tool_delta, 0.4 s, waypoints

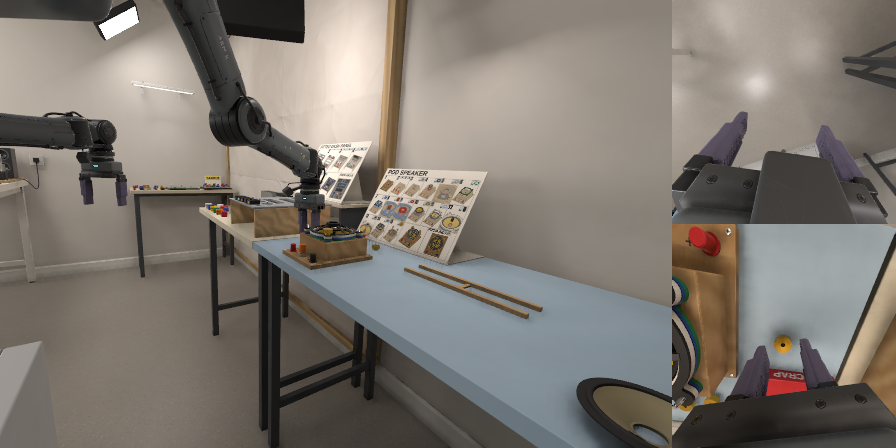R -84 207 1007, 0 100 0, -80 0 60, 42. L -713 129 946, 0 100 0, 100 0 -1, 94. Camera 1055, 1 18 98, 100 -4 0

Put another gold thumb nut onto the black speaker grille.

R498498530500500500500
